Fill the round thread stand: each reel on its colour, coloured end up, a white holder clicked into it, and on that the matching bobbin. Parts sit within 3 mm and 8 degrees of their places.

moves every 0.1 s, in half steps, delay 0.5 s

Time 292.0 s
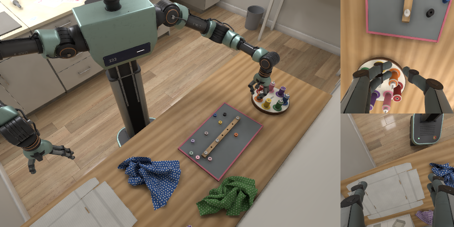C552 R375694344500600500589500545126t500425646i512574647m488574647e325604398 L609731457501600499422502563022t500520646i512481647m488481646e556672517

L416512422498500498500
L418512421
L414512420498500498500
L414512420
L418512421498500498500
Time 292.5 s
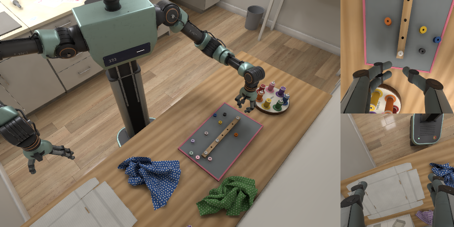C552 R375694344500600500589500545126t500425646i512574647m488574647e325604398 L585735433503600498422504563022t500520646i512481647m488481646e544688503

L416514420
L416512420
L416512422500500498500
L418512423
L423510427498502498500
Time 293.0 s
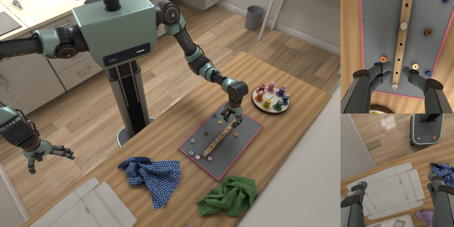C552 R375694344500600500589500545126t500425646i512574647m488574647e325604398 L566738414504600496422505563022t500520646i512481647m488481646e526698483

L434508438
L450506454498500498500
L466506470
L480502482
L491500491
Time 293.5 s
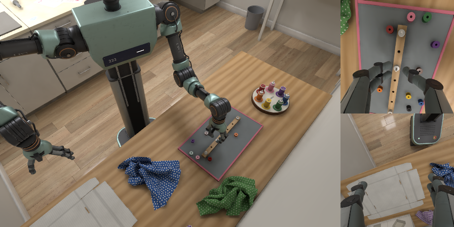C552 R375695344500600500589500545126t500425646i512574647m488574647e325604398 L543742391505600496423507563022t500520646i512481646m488481646e505699464

hold
hold
hold
hold
hold
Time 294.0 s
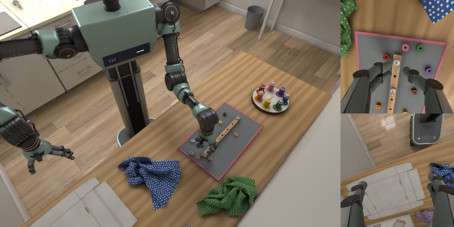C552 R375694344500600500589500545126t500425646i512574647m488574647e325604398 L535743383506600495423508563022t500520646i512481646m488481646e499696458

L505498505
hold
hold
L500500504
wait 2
L502510502
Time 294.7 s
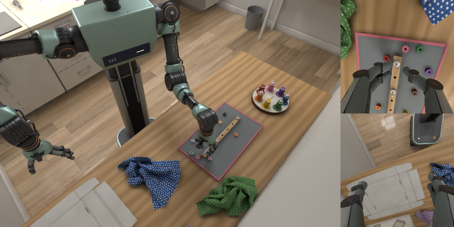C552 R375694344500600500589500545126t500425646i512574647m488574647e325604398 L535743383506600495423508563022t500520646i512481646m488481646e499696458

L502524502
L502536502
L500536504t500496500i500503500m500503500
L500528504t500494500i500505500m500505500
L500518502
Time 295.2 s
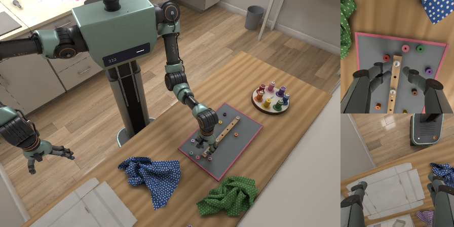C552 R375694344500600500589500545126t500425646i512574647m488574647e325604398 L535744383506600495423508563022t500520646i512481646m488481646e499696458

Lt500494500i500505500m500505500
Lt500495500i500505500m500505500
Lt500494500i500505500m500505500
Lt500497499i500502500m500501500
Lt500493497i500505498m500505498
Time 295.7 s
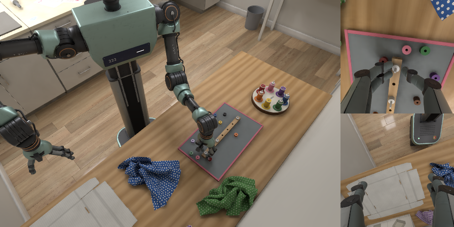C552 R375694344500600500589500545126t500425646i512574647m488574647e325604398 L535752383506600495423508563014t500515646i512485647m488485646e500697459

Lt500488494i500508496m500508496
Lt500488494i500510496m500510496
hold
L500496502t500490496m500508497
L500494502i500509497
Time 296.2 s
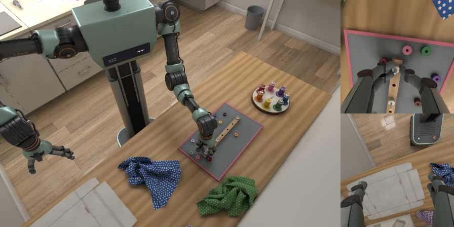C552 R375694344500600500589500545126t500425646i512574647m488574647e325604398 L535752383506600495423508563009t500512646i512486647m488487647e500697459

L500492502t500491496i500508497
L500486502m500507497
L500476504t500491496
L503456506
L509440509m500506498
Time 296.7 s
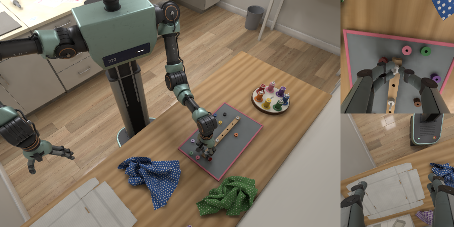C552 R375694344500600500589500545126t500425646i512574647m488574647e325604398 L535751383506600495423508563006t500511645i512487646m488488646e500697459

L525448527
L544464549
L563480569
L574484578
L579488585
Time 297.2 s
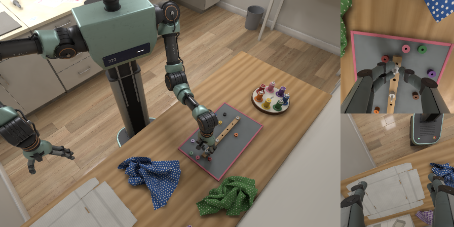C552 R375694344500600500589500545126t500425646i512574647m488574647e325604398 L536744383506600495423508563006t500511645i512487646m488488646e499697458

L577488585
L579488585
L577486583
L579488585
L579486585
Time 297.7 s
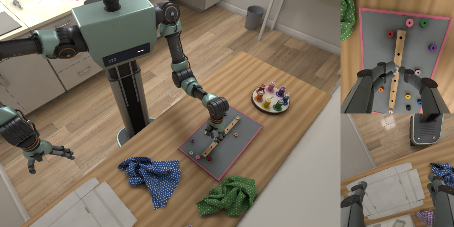C552 R375694344500600500589500545126t500425646i512574647m488574647e325604398 L551737400506600495423508563007t500511645i512487646m488488646e512700471

L579488585
L577488583
L577488585
L577486585
L574486582
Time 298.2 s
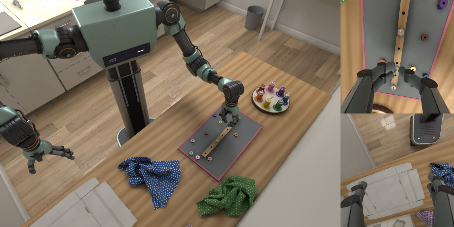C552 R375694344500600500589500545126t500425646i512574647m488574647e325604398 L571734421506600495423508563007t500511645i512487646m488488646e533696494

L576486581
L577486583
L577486583
L575486584
L575486584
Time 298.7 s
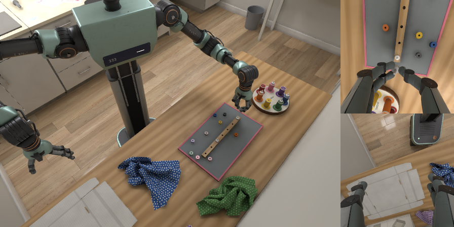C552 R375694344500600500589500545126t500425646i512574647m488574647e325604398 L593731445506600495423508563007t500511645i512487646m488488646e550679516

L575488586
L574488582
L574492582
L568496576
L556502566
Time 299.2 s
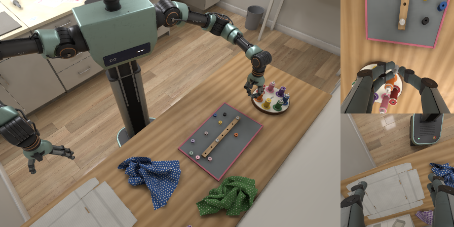C552 R375694344500600500589500545126t500425646i512574647m488574647e325604398 L611728464506600495423508563007t500511645i512487646m488488646e560656529

L547504553
L531504537
L517502524
L508498513
hold
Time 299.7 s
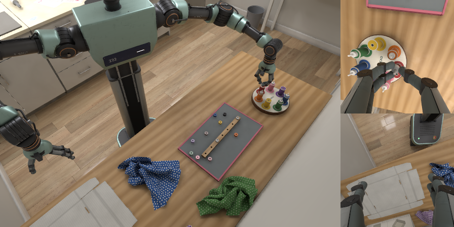C552 R375694344500600500589500545126t500425646i512574647m488574647e325604398 L630728485506600494423508563007t500511645i512487646m488488646e562649530

hold
L498498500
hold
hold
hold
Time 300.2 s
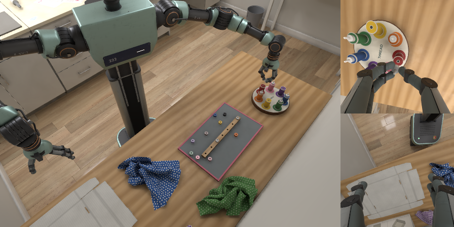C552 R375694344500600500589500545126t500425646i512574647m488574647e325604398 L634728489506600495423508563007t500511645i512487646m488488646e562652528

hold
L496498500
L494496501
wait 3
L496512502
L494524503
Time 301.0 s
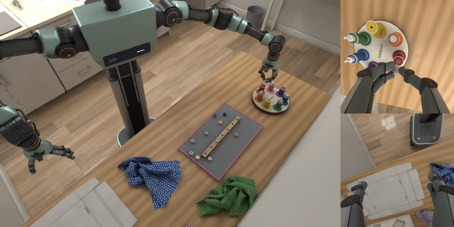C552 R375694344500600500589500545126t500425646i512574647m488574647e325604398 L634728489506600495423508563007t500511645i512487646m488488646e562652529

L494532503
L498530502
L498526500
L498520500
hold
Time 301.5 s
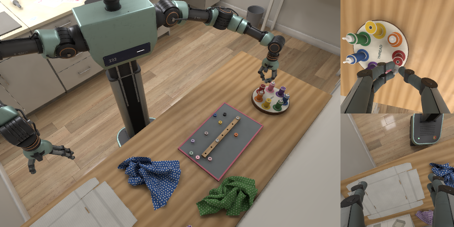C552 R375694344500600500589500545126t500425646i512574647m488574647e325604398 L633731489506600495423508563007t500511645i512487646m488488646e561654528

hold
L498502502t500492497m500507498
hold
L498502502t500489496i500510496m500509497
L498510502t500481490i500516493m500515493
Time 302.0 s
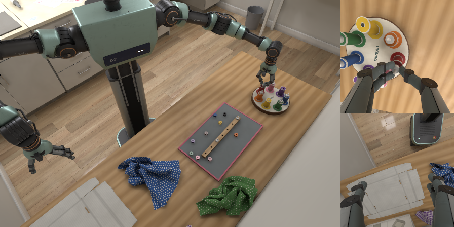C552 R375694344500600500589500545126t500425646i512574647m488574647e325604398 L633736489506600495423508563006t500511645i512487646m488488646e560659526

L498520502t500474485i500522490m500521490
L498524500t500474484
L498522500t500480490i500517493m500515494
L498520502t500493497i500506498m500505498
L498516502t500502501i500499500m500499500
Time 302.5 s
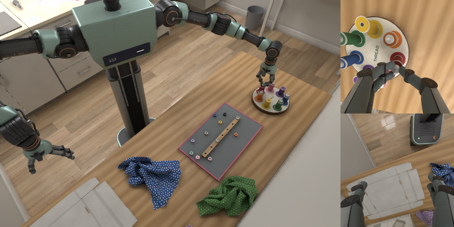C552 R375694344500600500589500545126t500425646i512574647m488574647e325604398 L633737489506600495423508563006t500511645i512488646m488488646e560659525

L498510502t500504501i500498500m500499500
L500500502500500502500t500505501i500498500m500498500
L502494500505500507500t500505501i500497500m500498500
L502488500510500513500t500504501m500497500
L500484498t500502500
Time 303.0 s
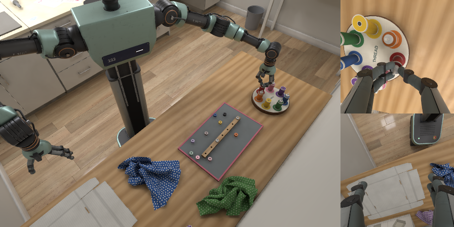C552 R374695344500600500589500545126t500425646i512574647m488574647e325603397 L633738489507600495423508563007t500510644i512486646m488486646e560661524

L496486500504500503500t500497500i500504500m500503500
L496488502t500496500
Li500505500
Lt500500501i500502500m500501500
L500502502t500494497i500505498m500505498
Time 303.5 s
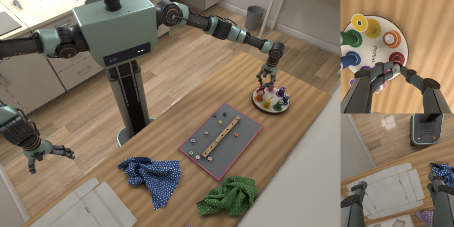C552 R375694344500600500589500545126t500425646i512574647m488574647e325604398 L634737488500600499423501563015t500515645i512483646m488484646e561663518

L498508500t500499500i500503500m500502500
L498514500t500494498i500504499m500503499
L496516502t500495498i500504499m500503499
L496520502t500497499i500501500m500501500
Lt500497499i500502499
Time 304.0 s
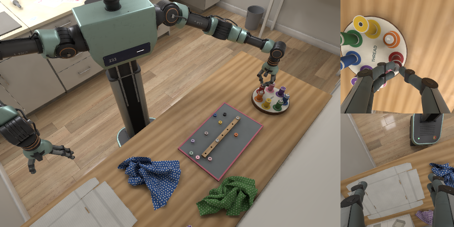C552 R375694344500600500589500545126t500425646i512574647m488574647e325604398 L633736489500600500422500563004t500510644i512489646m488489645e561662518

L498514502t500497499
L498504502t500499500i500501500m500501500
L498494502t500505501i500497501m500497501
L498484502t500511502i500492501m500493501
L498472500t500511502i500491501m500492501
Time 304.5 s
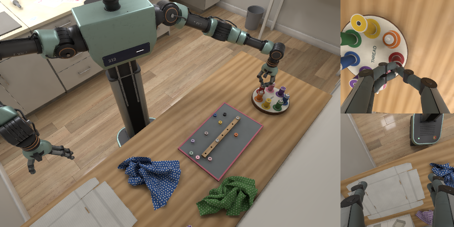C552 R374695344500600500589500545126t500425646i512574647m488574647e325604398 L633737488501600500422500563002t500508644i512490646m488489645e561664516

L491456493500496500500i500494500
L481452480498492500500t500503500i500497500
L464468456500488500500t500503500i500497500m500497500
L447490432500486500500i500498500
L437506415500484500500
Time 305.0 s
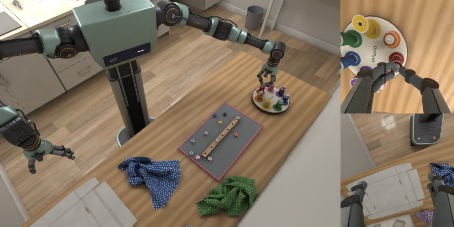C552 R375694344500600500589500545126t500425646i512574647m488574647e325604398 L634735488500600500422500563016t500517646i512484647m488484647e561662519

L432508406498482500500
L430514402498480500500
L432520406500480500500
L432526406500480500500
L434528407500480500500
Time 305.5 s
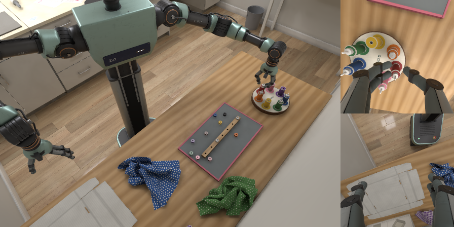C552 R375694344500600500589500545126t500425646i512574647m488574647e325604398 L622730472500600500415500553025t500522646i512480647m488480647e560661522

L434530407500480500500
L434528407500482500500
L432528408498482500500
L432530408498482500500
L435530409500484500500
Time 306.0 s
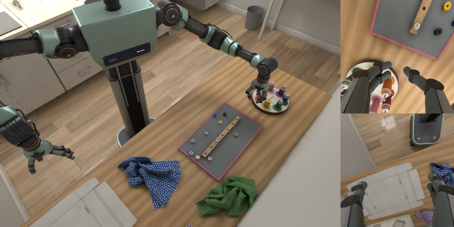C552 R375694344500600500589500545126t500425646i512574647m488574647e325604398 L605736447500600500407500537025t500522646i512480647m488479647e554677509

L437530413500484500500
L447526426500486500500
L459522443500490500500
L471514463
L481508478
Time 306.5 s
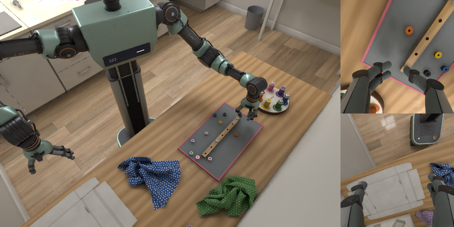C552 R375694344500600500589500545126t500425646i512574647m488574647e325604398 L588744423500600500402500522025t500522646i512480647m488479647e542689489

L493502491
hold
hold
hold
hold
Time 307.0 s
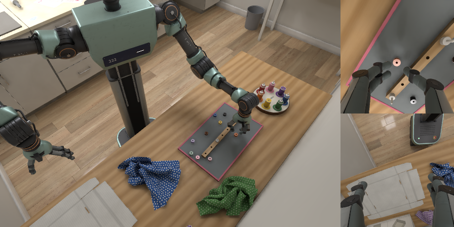C552 R375694344500600500589500545126t500425646i512574647m488574647e325604398 L580748411500600500401500516025t500522646i512480647m488479647e534692476

hold
L502500504
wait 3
L499510504
L499520504
L498528502
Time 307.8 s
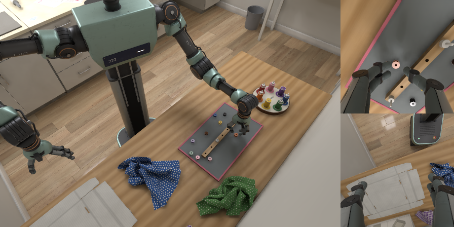C552 R375694344500600500589500545126t500425646i512574647m488574647e325604398 L580749411500600500401500516025t500522646i512480647m488479647e534691476

L500526500t500495500i500504500m500505500
L500520502t500494500i500505500
L500510502t500494500i500505500m500505500
L500504502t500494500i500505500m500505500
Lt500494500i500505500m500505500
Lt500494500i500505500m500506500
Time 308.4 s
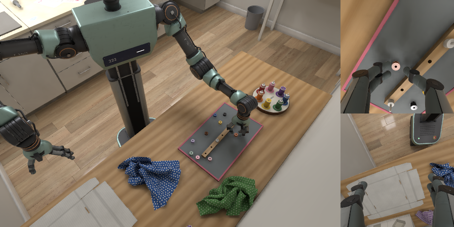C552 R375694344500600500589500545126t500425646i512574647m488574647e325604398 L580753411500600500401500516025t500522646i512480647m488480647e533692475

Lt500497498i500502499m500502499
Lt500494497i500504498m500504498
L502500504t500491495i500506497m500506497
L500490504t500490496i500507497
L503478506m500506497
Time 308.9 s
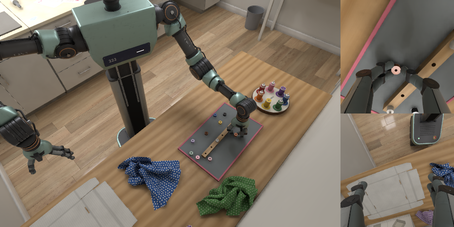C552 R375694344500600500589500545126t500425646i512574647m488574647e325604398 L580755411500600500401500516011t500514647i512486647m488486647e533692475

L512462519
L525454537
L544454559
L556458578
L563464587
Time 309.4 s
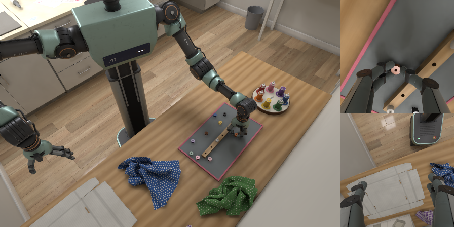C552 R375694344500600500589500545126t500425646i512574647m488574647e325604398 L580754411500600500401500516009t500513645i512486646m488487647e533692475

L563466587
L565468587
L563468585
L563468587500498500500
L563466587
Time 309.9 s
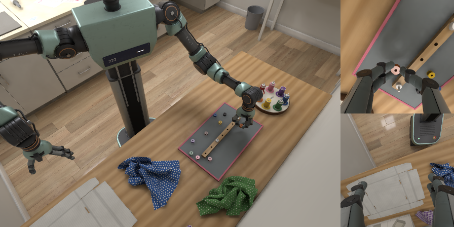C552 R375694344500600500589500545126t500425646i512574647m488574647e325604398 L592743426500600500401500516009t500513645i512486646m488487646e543689489

L563468587
L561468587
L561468583
L554470576
L546474567
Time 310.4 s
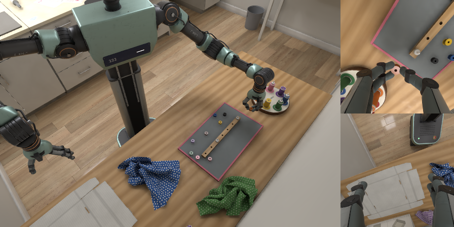C552 R375694344500600500589500545126t500425646i512574647m488574647e325604398 L606736446500600500401500516009t500513645i512486646m488487646e554677507

L537480554
L524486535
L513490523
L505494511
hold
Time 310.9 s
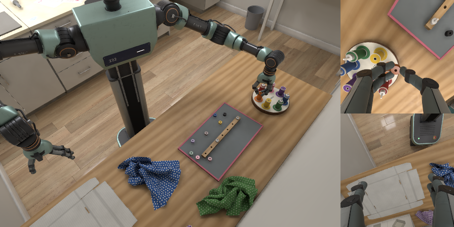C552 R375694344500600500589500545126t500425646i512574647m488574647e325604398 L622728467500600500401500515009t500513645i512486646m488487646e560665517

hold
hold
hold
hold
L496496500
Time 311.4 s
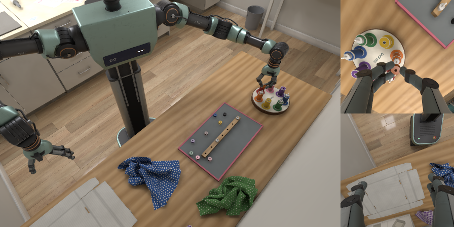C552 R375694344500600500589500545126t500425646i512574647m488574647e325604398 L627726474500600500401500515009t500513645i512486646m488487646e561662518

hold
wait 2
L498510502
L496520502
L496526500
L498524502
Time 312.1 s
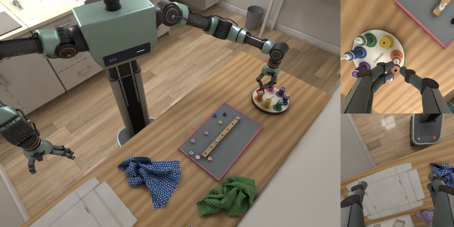C552 R375694344500600500589500545126t500425646i512574647m488574647e325604398 L626726474500600500401500515009t500513645i512486646m488487646e561662519

L498522500
L498516502
L498508502i500508497m500506499
L498502502
hold
hold
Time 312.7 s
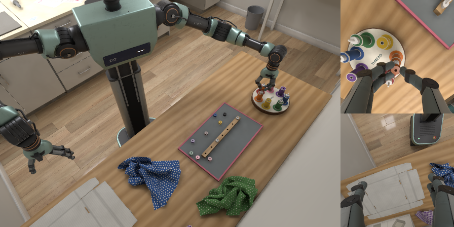C552 R375694344500600500589500545126t500425646i512574647m488574647e325604398 L626731474500600500401500515009t500513645i512486646m488487646e560665517

L498506500
L498512500
L498512502
L498506502t500494498i500506498m500505498
L498502502t500498499i500502499m500502499
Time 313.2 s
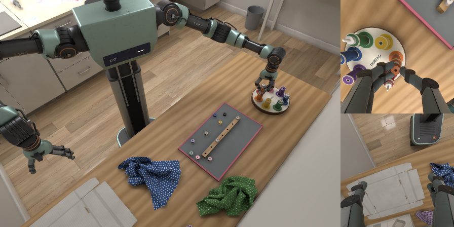C552 R375694344500600500589500545126t500425646i512574647m488574647e325604398 L626733474500600500401500515009t500513645i512486646m488487647e560666516

Lt500501500i500499500m500499500
L498500502t500502500i500498500m500497500
Lt500503500i500497500m500496500
Lt500503500i500497500
Li500497500
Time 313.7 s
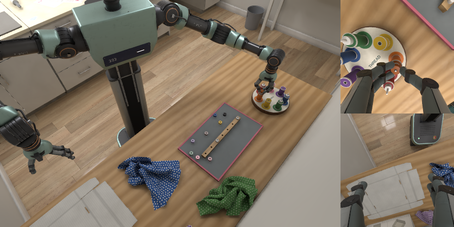C552 R375694344500600500589500545126t500425646i512574647m488574647e325604398 L626736473500600500401500515009t500513646i512486646m488487647e559667515

Lt500502500i500499500
L498496502t500504500i500497500m500497500
L498486502m500497500
L496474500
L489462491500498500500
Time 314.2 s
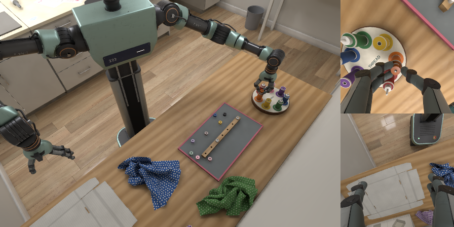C552 R375694344500600500589500545126t500425646i512574647m488574647e325604398 L626736474500600500401500515018t500518646i512482647m488483647e559667515

L477462479500494500500
L458478457500492500500
L440498437500490500500
L428512420498490500500
L423514415498488500500
L421514413500488500500
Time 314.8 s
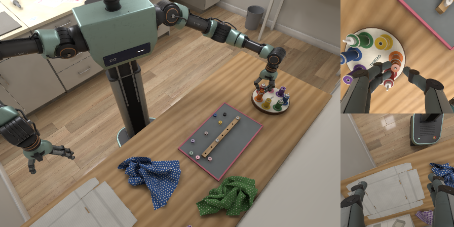C552 R375694344500600500589500545126t500425646i512574647m488574647e325604398 L625731472500600500401500515024t500521646i512480647m488480647e560665518

L419514413500486500500
L421514415500486500500
L421514415500486500500
L423514415500486500500
L423514415498484500500
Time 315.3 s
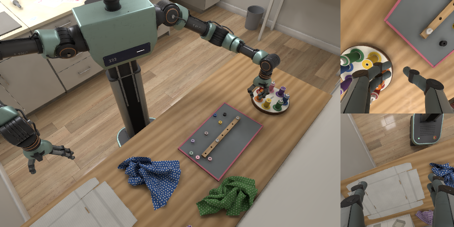C552 R375694344500600500589500545126t500425646i512574647m488574647e325604398 L609732454500600500400500505024t500521646i512480647m488480647e555675512

L421514413498484500500
L421514415500486500500
L421514415500486500500
L423514415500486500500
L423514415500486500500
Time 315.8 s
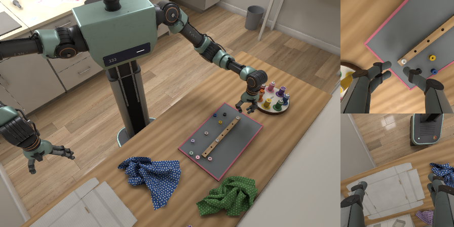C552 R375694344500600500589500545126t500425646i512574647m488574647e325604398 L589736431500600500400500493024t500521646i512480647m488480647e543689495

L423514417500486500500
L421516415500486500500
L421516415498488500500
L426518418498490500500
L430522422498490500500
